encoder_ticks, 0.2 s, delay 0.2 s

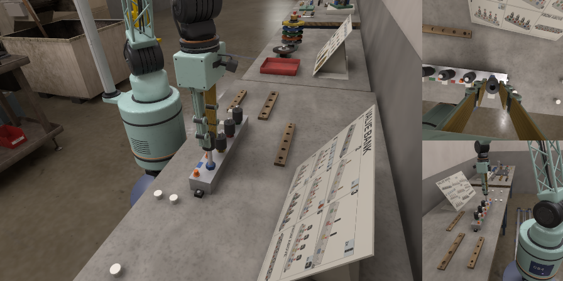R joints 128 19 121 0 40 -38, -340 -467 175, 0 0 -100, -100 0 0, 38. Torso joints 37. Base. Camera -866 -736 582, 72 36 -59, 40 -91 -7
3507,2267,3420,2044,2503,1616,38,37,0,0,2048

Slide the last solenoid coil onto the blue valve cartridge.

3507,2295,3439,2044,2456,1616,28,37,0,0,2048
